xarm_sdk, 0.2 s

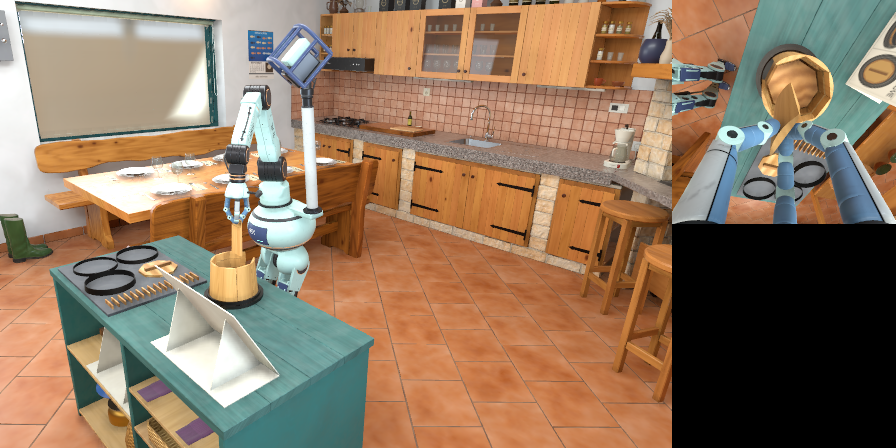R 386 278 297, 9 4 -100, 100 -5 8, 5, tips 0 -14 147, 6 6 144, -6 6 144. Base. Camera 1349 1705 897, -69 -65 -34, -69 72 3
arm.set_servo_cartesian([386.1, 278.2, 296.6, 175.2, -2.4, 87.1])
arm.set_gripper_position(29)
arm.move_thumb(0.0, -13.6, 146.7)
arm.move_index(6.1, 6.4, 143.7)
arm.move_middle(-6.2, 6.2, 143.9)
base.move(0.0, 0.0, 0.0)

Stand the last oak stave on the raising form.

arm.set_servo_cartesian([347.3, 300.9, 297.5, 180.1, -0.6, 86.5])
arm.set_gripper_position(0)
arm.move_thumb(0.0, 3.4, 137.7)
arm.move_index(-3.0, -4.5, 136.7)
arm.move_middle(3.5, -3.5, 136.8)
base.move(-0.2, 0.0, 0.0)
